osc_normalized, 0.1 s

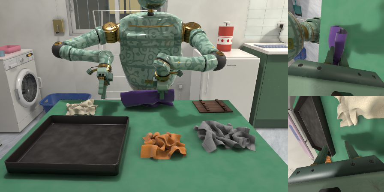R 454 -222 100, 66 1 -75, -75 -3 -66, 55. L 390 72 75, -42 -1 -91, 91 3 -42, 15. Base. Camera 1461 57 479, -93 -7 -36, -7 100 -1

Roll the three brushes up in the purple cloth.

[0.000, 0.000, 0.000, 0.000, 0.000, 0.000, 0.00, 0.030, 0.000, -0.032, 0.000, 0.035, 0.006, 0.86, 0.000, 0.000, 0.000]
